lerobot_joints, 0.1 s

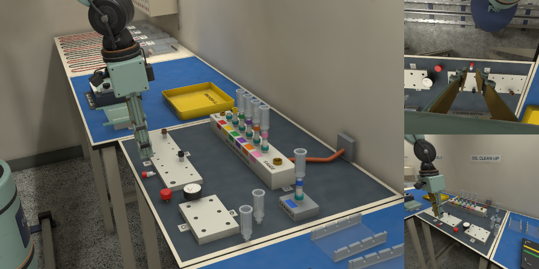R joints 24 14 136 3 26 -22, 490 -196 91, 8 -1 -100, 8 100 0, 28. Torso joints 21. Base. Camera 307 -1204 600, 29 85 -44, 93 -35 -7
{"j1.pos": 24.1, "j2.pos": 13.6, "j3.pos": 136.0, "j4.pos": 3.4, "j5.pos": 25.8, "j6.pos": -22.4, "grip.pos": 16, "t1.pos": 21.3, "forward.pos": 0.0, "left.pos": 0.0, "turn_left.pos": 0.0}

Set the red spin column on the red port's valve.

{"j1.pos": 24.1, "j2.pos": 15.6, "j3.pos": 137.7, "j4.pos": 3.6, "j5.pos": 21.8, "j6.pos": -20.6, "grip.pos": 16, "t1.pos": 21.4, "forward.pos": 0.1, "left.pos": -0.1, "turn_left.pos": 0.0}
